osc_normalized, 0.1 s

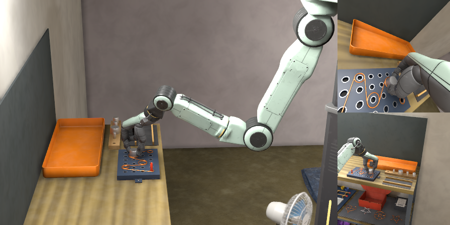R 566 342 43, 3 0 -100, 99 15 3, 14, tips 20 33 149, 20 78 150, 8 54 76, -13 51 67. Base. Camera -828 1515 915, 67 -65 -37, -70 -72 0

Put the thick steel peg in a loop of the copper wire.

[0.002, 0.002, -0.003, 0.000, 0.000, 0.000, 1.00, -0.003, -0.022, 0.006, -0.007, 0.020, 0.003, 0.000, 0.000, 0.000, 0.000, 0.000, 0.000, 0.000, 0.000, 0.000]
